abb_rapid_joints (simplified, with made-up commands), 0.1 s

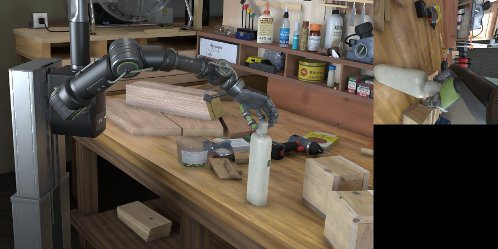R joints 133 13 43 76 -79 -38 -4, 657 -29 263, 45 -47 -76, 65 75 -8, 45, tips 16 18 113, 24 78 114, 7 82 114, -11 82 111, -28 83 97. Torso joints 815. Camera 700 -1643 731, -17 94 -29, 98 18 3
MoveAbsJ [133.0,13.5,42.6,75.6,-78.8,-37.6,-4.1], v10, fine, tool0;
g_MoveTo 45.3;
Set_thumb [16.1,18.4,113.3];
Set_index [24.5,78.2,113.9];
Set_middle [6.6,81.6,113.9];
Set_ring [-11.3,82.0,111.5];
Set_little [-28.2,82.6,97.3];
Set_torso [814.7];

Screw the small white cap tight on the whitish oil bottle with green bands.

MoveAbsJ [126.7,18.5,51.0,68.2,-66.6,-42.6,-19.7], v400, fine, tool0;
g_MoveTo 45.8;
Set_thumb [16.3,17.8,113.2];
Set_index [25.2,82.1,113.7];
Set_middle [6.6,81.7,113.9];
Set_ring [-11.4,82.2,111.5];
Set_little [-28.1,82.8,97.5];
